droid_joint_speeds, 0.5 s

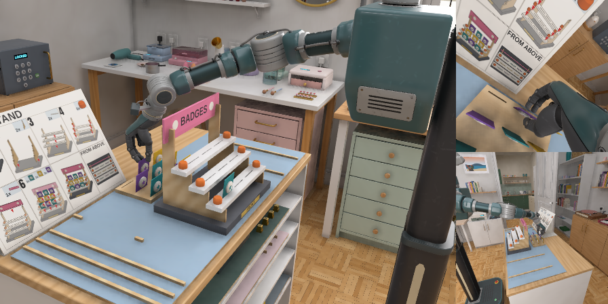R joints 76 8 -102 48 68 -53 51, 691 1 78, -22 0 -98, 98 0 -22, 16, tips 15 31 125, 24 62 125, 6 62 126, -10 40 66, -21 39 60. Torso joints 809. Base. Camera -57 938 624, 41 -82 -40, -89 -46 4

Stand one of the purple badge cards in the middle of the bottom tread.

[0.00, -0.01, -0.05, -0.01, 0.03, 0.03, 0.01, 0.87, 0.000, 0.008, 0.000, 0.000, -0.006, 0.000, 0.000, -0.006, 0.000, 0.000, 0.000, 0.000, 0.000, 0.000, 0.000, -0.001, 0.000, 0.000, 0.000]
